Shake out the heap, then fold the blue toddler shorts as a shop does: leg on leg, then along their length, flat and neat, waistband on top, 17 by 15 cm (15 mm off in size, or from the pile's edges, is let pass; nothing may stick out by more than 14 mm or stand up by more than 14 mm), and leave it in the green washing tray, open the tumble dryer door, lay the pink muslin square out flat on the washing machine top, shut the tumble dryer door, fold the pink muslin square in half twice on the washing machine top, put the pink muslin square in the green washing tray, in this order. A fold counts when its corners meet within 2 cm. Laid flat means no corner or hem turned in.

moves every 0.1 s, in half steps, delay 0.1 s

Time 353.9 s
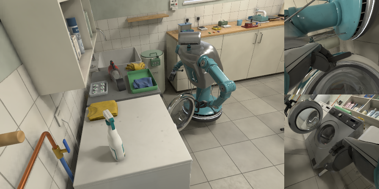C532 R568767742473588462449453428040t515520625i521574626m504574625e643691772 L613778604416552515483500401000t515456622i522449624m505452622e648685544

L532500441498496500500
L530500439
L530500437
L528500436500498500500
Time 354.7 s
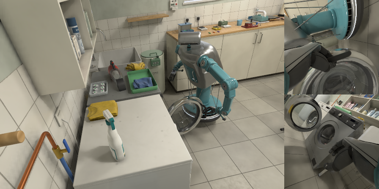C532 R568767742473588462449453428040t515520625i521574626m504574625e643691772 L622779578416552513486501401000t515456622i522449624m505453622e650681543

L517500433
L515500433498496500500m500503499
L513500432498496500500
L509500432
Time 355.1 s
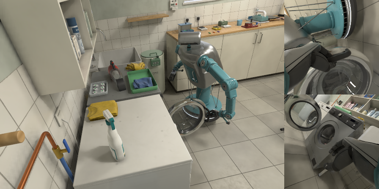C532 R568767742473588462449453428040t515520625i521574626m504574625e643691772 L624778564415552511487500401000t515456622i522448624m505453622e650682543

L507500432498496500500
L503500435498494500500t504476488
L500500441i497520491
L498500452
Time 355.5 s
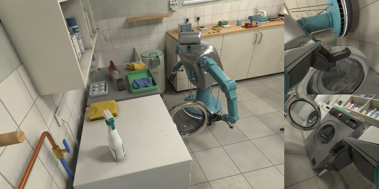C532 R568767742473588462449453428040t515520625i521574626m504574625e643691772 L625778551415552511488501401000t515455622i522447625m505453622e649686544

L497500464m500503498
L497500478498494498500
L496500488i497522489
hold
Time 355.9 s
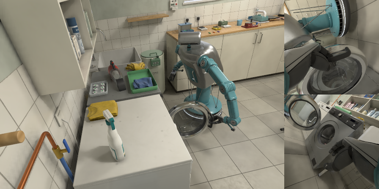C532 R568767742473588462449453428040t515520625i521574626m504574625e643691772 L625778546415552511488501401000t515455622i522445626m505454622e648688545

hold
hold
Lt502488495i498511496m500501500
Lt500501500i500501500m500499500
Li500499500m500498500
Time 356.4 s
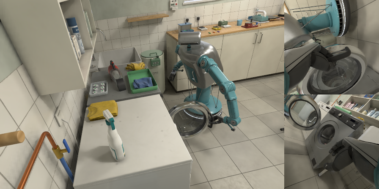C532 R568767742473588462449453428040t515520625i521574626m504574625e643691772 L625778546415552510489501401000t516455622i522444626m505455622e648688545

Lt499502500m500497500
Lt499502500i500500499m500496500
Lt499503500i500500499m500496501
Lt499511501i499494499m500490501
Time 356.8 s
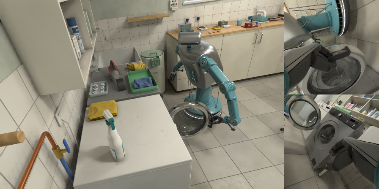C532 R568767742473588462449453428040t515520625i521574626m504574625e643691772 L625778546415552509490500401000t517457622i523440626m505453621e648687545

L500502500t499518502i499487499m500475503
Lt499522502i498481498m500467502
Li498483498m500470501
Li498488498m500479500
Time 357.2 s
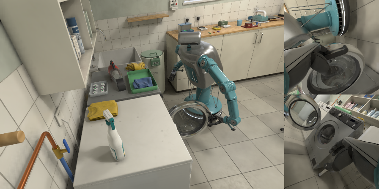C532 R568767742473588462449453428040t515520625i521574626m504574625e643691772 L625778546415552508490500400040t515478624i521422624m505423624e648687545

Li498495499m500488500
Li499500501m500494501
Li500503501m499498501
Li500505501m499500501
Li500507501m499503501
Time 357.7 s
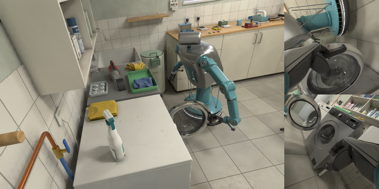C532 R568767742473588462449453428040t515520625i521574626m504574625e643691772 L625778546415552508490500400051t515481624i520416624m504413624e648687545

Li500508501m500506501
Li501509501m500507501
Li501508501m500506501
Li501507500m500505500
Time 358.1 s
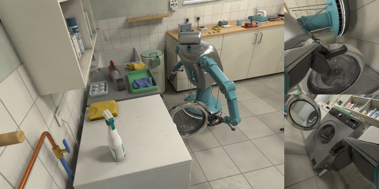C532 R568767742473588462449453428040t515520625i521574626m504574625e643691772 L625778546415552509490500401044t515481624i520423626m504422626e648687545

Li501506499
Li501506499m500502500
hold
L500500500t500502500i500502500m500498500
L507494495
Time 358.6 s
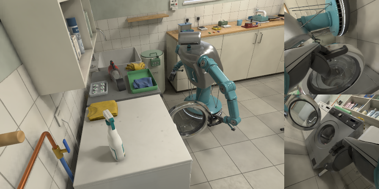C532 R568767742473588462449453428040t515520625i521574626m504574625e643691772 L625778546415552509490500401040t515481624i522426625m504427625e648687545

L521486491i500501500m499496500
L539472489i500501500
L553464491i500501500
L568462499500500498500m500496500
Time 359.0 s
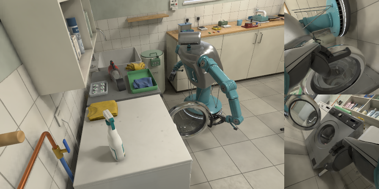C532 R568767742473588462449453428040t515520625i521574626m504574625e643691772 L632773544415553508490500400043t515483624i521426625m504424625e650684544

L576466512499502496500i500499500m500499500
L573474534499504492500i500498500m501500500
L564484554498506488500
L542492571498504484500m500501500
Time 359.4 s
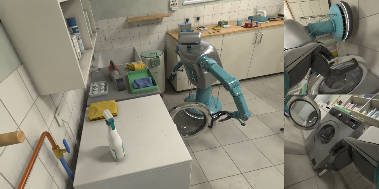C532 R568767742473588462449453428040t515520625i521574626m504574625e643691772 L647768550418557509488499401044t515483624i521424625m504423625e654677544

L517496584498502484500m500501500
L494496590500500486500
L482498589500500488500
L474500590499498490500
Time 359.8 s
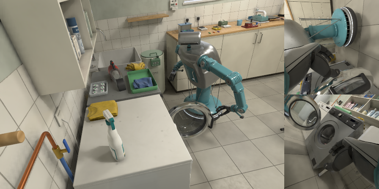C532 R568767742473588462449453428040t515520625i521574626m504574625e643691772 L648768568425565509488500401044t515483624i521424625m504424625e655667543

L472500591499498492500
L472500589501496490500
L469500587501496490500
L459500582503488490500
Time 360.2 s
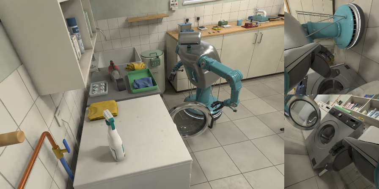C532 R568767742473588462449453428040t515520625i521574626m504574625e643691772 L642768587429570506491499400044t515483624i521424625m504424625e656664543

L448498578507480489500
L439498571507478489500
L432498564507478491500
L425500557505478491500
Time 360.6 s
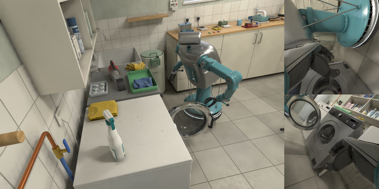C532 R568767742473588462449453428040t515520625i521574626m504574625e643691772 L630768601434575498506503400044t515483624i521424625m504424625e655668543

L420500551505480491500
L420498547505480491500
L419498545505480491500
L419498545507478491500e474554502
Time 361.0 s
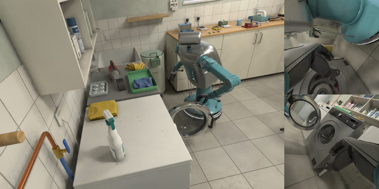C532 R568767742473588462449453428040t515520625i521574626m504574625e643691772 L613768611440579491521505402044t515483624i521424625m504424625e653677543

L423498543509476491500
L432498535513474492500
L440498530515472494500
L441498526517470494500
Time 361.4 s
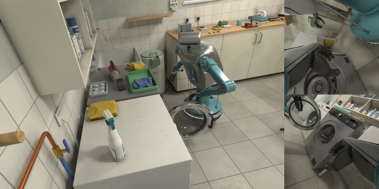C532 R568767742473588462449453428040t515520625i521574626m504574625e643691772 L598768619446583488539512409044t515483624i521424625m504424625e647688544

L441498526517470494500
L439498524518472496500
L438496522518472496500
L438496520517470494500
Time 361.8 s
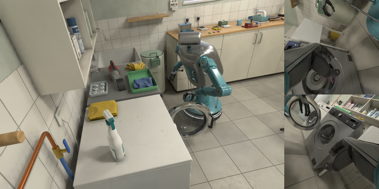C532 R568767742473588462449453428040t515520625i521574626m504574625e643691772 L586767624452587488558521421044t515483624i521424625m504424625e641698547

L438496520517470494500
L436496519518470496500e458540520
L438494518518472496500
L444494516516474496500
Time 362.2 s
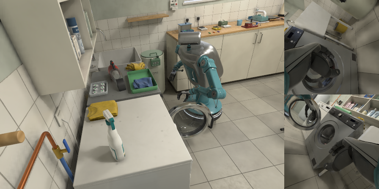C532 R568767742473588462449453428040t515520625i521574626m504574625e643691772 L573766629459591490574527439044t515483624i521424625m504424625e632707552

L451496513514478496500
L461498507510482497500
L473498506508488497500
L486498502504494499500
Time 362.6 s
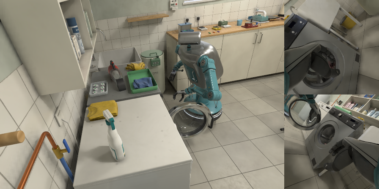C532 R568767742473588462449453428040t515520625i521574626m504574625e643691772 L565766631463592492583529452044t515483624i521424625m504424625e628712555

hold
L500500500
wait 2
Le508504503
Le528512510
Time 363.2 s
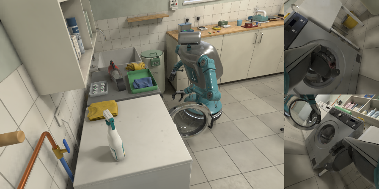C532 R568767742473588462449453428040t515520625i521574626m504574625e643691772 L564766631462592492583530452044t515483624i521424625m504424625e628712556

Le545518516
Le551518521
Le552518525
Le550518528
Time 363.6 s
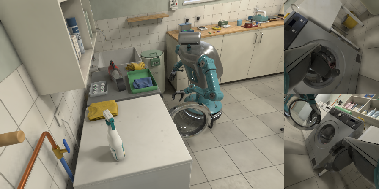C532 R568767742473588462449453428040t515520625i521574626m504574625e643691772 L564766631463592492583529452044t515483624i521424625m504424625e638716560

Le548518530
Le549518534
Le548516538
Le543514537
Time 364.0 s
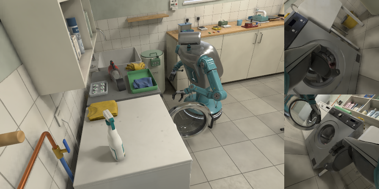C532 R568767742473588462449453428040t515520625i521574626m504574625e643691772 L564766631463592492583529452044t515483624i521424625m504424625e648719566

hold
hold
hold
hold
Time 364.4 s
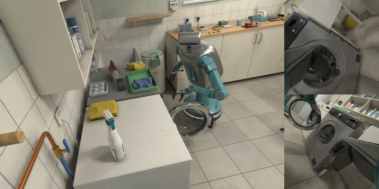C532 R568767742473588462449453428040t515520625i521574626m504574625e643691772 L564766631462592492583530452044t515483624i521424625m504424625e651720569

L493500507504496499500t500504500i500495500m500495500
L486500514506492499500t500510500i500490500m500490500
L475500524510488499500
L466500529514484498500
L458500534516480500500
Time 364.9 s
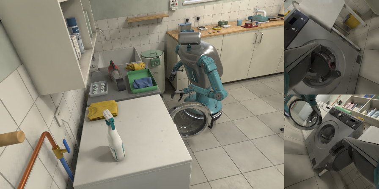C532 R568767742473588462449453428040t515520625i521574626m504574625e643691772 L560766634464593495586531460061t515491624i521415626m504415625e649726576

L454500534518478500500
L452502531520476499500
L451502529522476499500
L453502523520476499500
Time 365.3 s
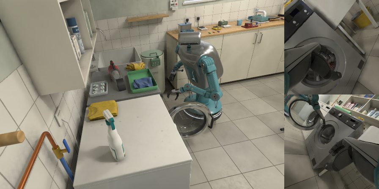C532 R568767742473588462449453428040t515520625i521574626m504574625e643691772 L551766641465594502591535479064t515493624i521414625m504414625e645733589

L454500516520476497500
L455502510520476497500
L454502506520476499500
L451504499516478500500
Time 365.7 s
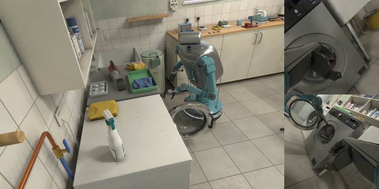C532 R568767742473588462449453428040t515520625i521574626m504574625e643691772 L541767645465593510594535500064t515493624i521414625m504414625e640737600

L446508491514480500500
L443514483510480501500e461508527
L443518479508480499500e453504510
L444524475508482499500e449502497
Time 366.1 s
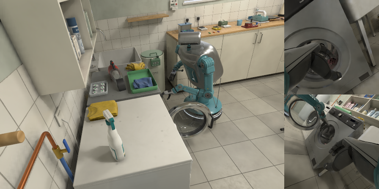C532 R568767742473588462449453428040t515520625i521574626m504574625e643691772 L529769643464592513592534518064t515493624i521414625m504414625e632739606

L446526471506484501500e456500500
L451528466506486499500
L455528464506486499500
L461526463504488499500
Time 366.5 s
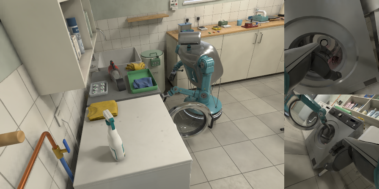C532 R568767742473588462449453428040t515520625i521574626m504574625e643691772 L518775636463592514590532530064t515493624i521414625m504414625e624739606

L467524466504490501500
L476516473502492502500
L483512480502494500500
L490506489
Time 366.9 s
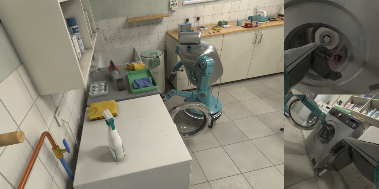C532 R568767742473588462449453428040t515520625i521574626m504574625e643691772 L512779630462591513588531537064t515493624i521414625m504414625e620738607

hold
hold
hold
L495504495500498500500
L486508490
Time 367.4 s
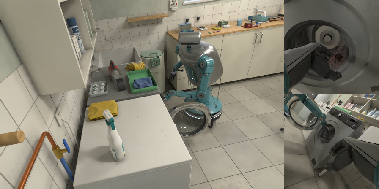C532 R568767742473588462449453428040t515520625i521574626m504574625e643691772 L511780629462591513587531538064t515493624i521414625m504414625e619738607

L476514483502496500500
L467520476502494500500
L460524471502494502500
L455528468502494502500e457492496
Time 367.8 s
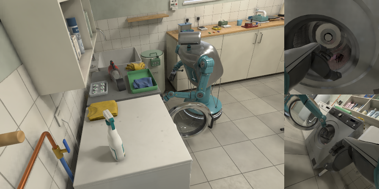C532 R568767742473588462449453428040t515520625i521574626m504574625e643691772 L505783625462591513586530541064t515493624i521414625m504414625e614737608

L455530466504492499500
L453528464504492499500
L453528466504492501500
L453528466502492502500
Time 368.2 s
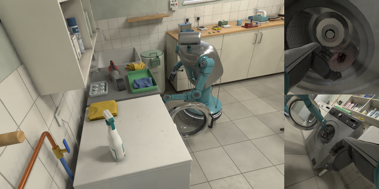C532 R568767742473588462449453428040t515520625i521574626m504574625e643691772 L496789618461591513584530546064t515493624i521414625m504414625e603735608

L459526469502494500500e444476502
L464522475502494500500e447474495
L473518479e457478496
L480512487502496500500e468484500
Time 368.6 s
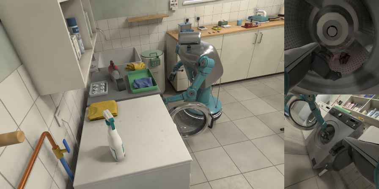C532 R568767742473588462449453428040t515520625i521574626m504574625e643691772 L487795612460591513581529550064t515493624i521414625m504414625e592730608

L491504491e484490500
Le494496499
hold
L500502500
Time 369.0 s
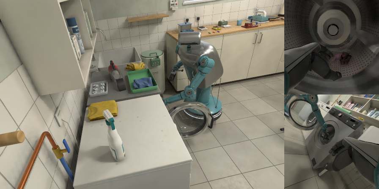C532 R568767742473588462449453428040t515520625i521574626m504574625e643691772 L485796610460590513581528552064t515493624i521414625m504414625e590728608

hold
hold
hold
L502500500 B501500500
L506500499 B502500499
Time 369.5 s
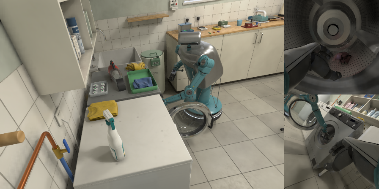C532 R568767742473588462449453428040t515520625i521574626m504574625e643691772 L485796610460590513581529552064t515493624i521414625m504414625e590728608

L508500497 B503500499
L510500497 B504499499
L510500497 B505499499
L512500498 B505498498
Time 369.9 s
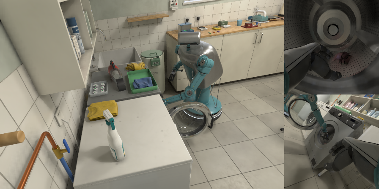C532 R566767742473588462449453428040t515520625i521574626m504574625e642691771 L485796610460591513581528551064t515493624i521414625m504414625e590730607

L516500496 B506498498
L518500496500498500500 B507498498
L517500494 B508498497
L522500495 B508498497
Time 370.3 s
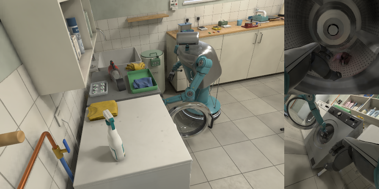C532 R564767742473588462448453428040t515520625i521574626m504574625e639691771 L485796610460591513581528551064t515493624i521414625m504414625e591732606

L524500495 B509498497
L525502493500498500500 B510498497
L525502493 B511497496
L527500492500498500500 B511497496
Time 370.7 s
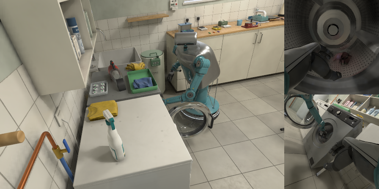C532 R560767743473588462447453429040t515520625i521574626m504574625e636691771 L485796610460591513581529551064t515493624i521414625m504414625e592734604

L529500494 B512497496
L531500492500498500500 B512497496
L533502491500498500500 B513497495
L533500491500498500500 B514496495
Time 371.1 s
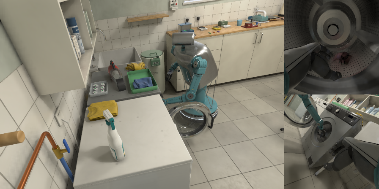C532 R555767744472588463446453430040t515520625i521574626m504574625e632691771 L485796610460590513581529551064t515493624i521414625m504414625e592736603

L535502491500498500500 B514496495
L535500491500498500500 B515496495
L537500491500498500500e536504485 B515496495
L537502489500498500500 B515496495
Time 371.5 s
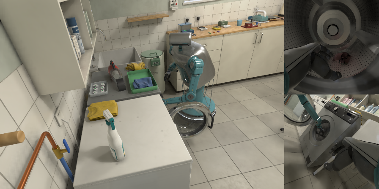C532 R549767745472588463445453431040t515520625i521574626m504574625e626691771 L485796610460591513581529551064t515493624i521414625m504414625e592737601

L539500491500498500500 B515496495
L541500490500496500500 B516496495
L541500490 B517496494
L541500488500498500500 B517496494
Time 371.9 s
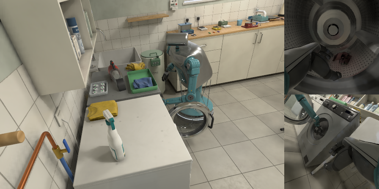C532 R543767746471588463444453431040t515520625i521574626m504574625e620691770 L485796610460591513581529551064t515493624i521414625m504414625e592738599

L541500488500498500500 B517496494
L541502490500498500500 B516496495
L541502490500498500500 B516496495
L541500490500498500500e537496491 B517495494
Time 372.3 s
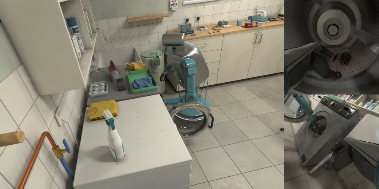C532 R537767747470588464443453432040t515520625i521574626m504574625e614691770 L485796610460590513581529551064t515493624i521414625m504414625e592737598

L541500488500498500500e537494489 B517495494
L541502490500498500500e537494493 B517496494
L541500490500496500500e538494497 B516496494
L539500489e538492497 B516496494
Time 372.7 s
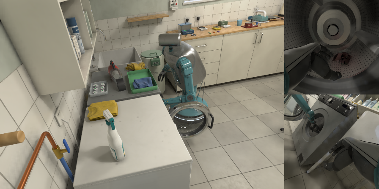C532 R530767748470588465442453433040t515520625i521574626m504574625e608691770 L485796610460591513581529551064t515493624i521414625m504414625e590736597

L539500489500498500500e536492499 B516496495
L539502491500498500500e536490499 B516496495
L539502491 B516496495
L537500491500498500500 B515496495
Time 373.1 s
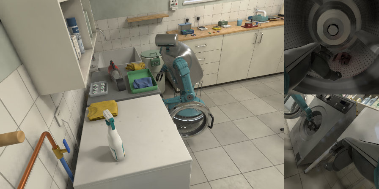C532 R524767750469588465441453434040t515520625i521574626m504574625e603691770 L484796610460590513581529551064t515493624i521414625m504414625e589734597

L537500491500498500500 B515496495
L535500491500498500500 B514496495
L533500491500498500500 B514496495
L533500491500498500500 B513497495
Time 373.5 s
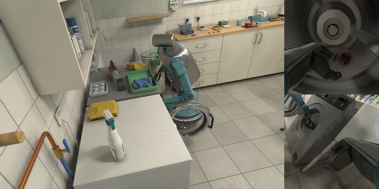C532 R519767751469588465440453435040t515520625i521574626m504574625e597691771 L484796610460591514581528551064t515493624i521414625m504414625e588732598

L531500492500498500500 B513497496
L529500492500498500500 B512497496
L527500494500498500500 B511497496
L527500494e522490501 B511497496
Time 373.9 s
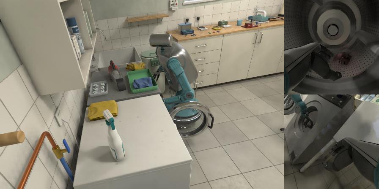C532 R514767752468588466439453436040t515520625i521574626m504574625e593691771 L484796610460591514581528551064t515493624i521414625m504414625e588730599

L525500493500498500500e520490501 B510497497
L523502493e519490504 B509498497
L522500495500498500500e517492506 B509498497
L520500495e517492504 B508498497
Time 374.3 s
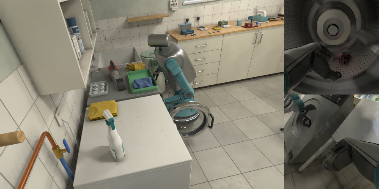C532 R511767753468588466438453437040t515520625i521574626m504574625e590691771 L484796610460591513581528551064t515493624i521414625m504414625e587727600

L518500496e515494504 B507498498
L516500496e513494504 B506499498
L512500496500498500500e511494505 B506499498
L510500497e508494503 B505499498
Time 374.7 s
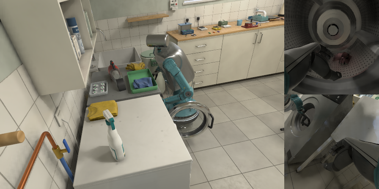C532 R508767754468588466438453437040t515520625i521574626m504574625e587691771 L484796610460591514581528551064t515493624i521414625m504414625e586726601

L510500499e506496503 B504499499
L508502499e506496501
L504500499 B502499499
L504500499
